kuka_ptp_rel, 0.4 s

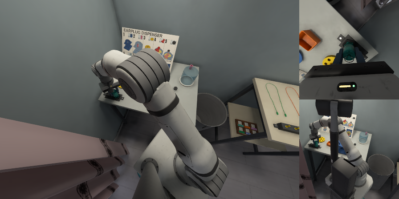R joints -85 43 84 0 53 -165, 108 616 64, 0 0 -100, -94 34 0, 36. Torso joints 443. Camera -26 191 656, 37 30 -88, 63 -78 0

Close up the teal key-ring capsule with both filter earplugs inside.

PTP_REL {A1 0.00, A2 0.78, A3 0.12, A4 0.01, A5 -0.87, A6 -0.01}
GRIP(25.1)
